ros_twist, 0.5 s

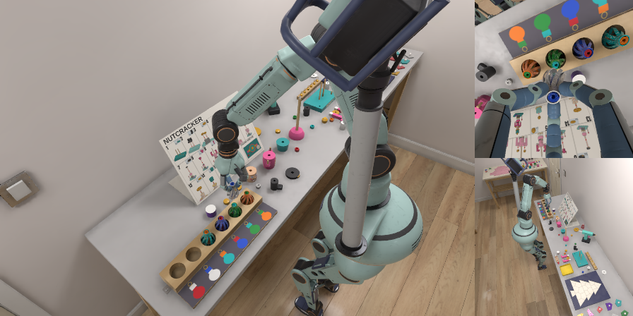R 309 269 191, 0 -1 -100, 79 61 0, 17, tips 0 -17 147, 14 8 147, -15 9 146. Base. Camera -166 748 970, 49 -53 -70, -77 -63 -6

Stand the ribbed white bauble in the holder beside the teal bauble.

twist: {linear: {x: -0.004, y: 0.277, z: 0.020}, angular: {x: 0.00, y: 0.00, z: 0.00}}
gripper: {position: 0.002}
thumb: {thumb_x: 0.000, thumb_y: 0.000, thumb_z: 0.000}
index: {index_x: 0.000, index_y: 0.000, index_z: 0.000}
middle: {middle_x: 0.000, middle_y: 0.000, middle_z: 0.000}
cmd_vel: {linear: {x: 0.000, y: 0.000}, angular: {z: 0.000}}
